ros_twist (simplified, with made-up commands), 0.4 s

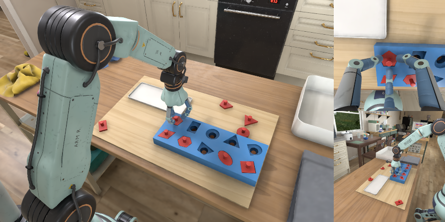R 442 -30 870, 0 -1 -100, -47 -88 1, 36, tips 0 -25 146, 23 13 147, -23 13 147. Base. Camera -78 -353 1526, 57 40 -71, 50 -86 -8

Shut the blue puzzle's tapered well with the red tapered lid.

twist: {linear: {x: 0.095, y: -0.065, z: 0.069}, angular: {x: 0.00, y: 0.00, z: 0.00}}
gripper: {position: 0.036}
thumb: {thumb_x: 0.000, thumb_y: 0.000, thumb_z: 0.000}
index: {index_x: 0.000, index_y: 0.000, index_z: 0.000}
middle: {middle_x: 0.000, middle_y: 0.000, middle_z: 0.000}
cmd_vel: {linear: {x: 0.000, y: 0.000}, angular: {z: 0.000}}
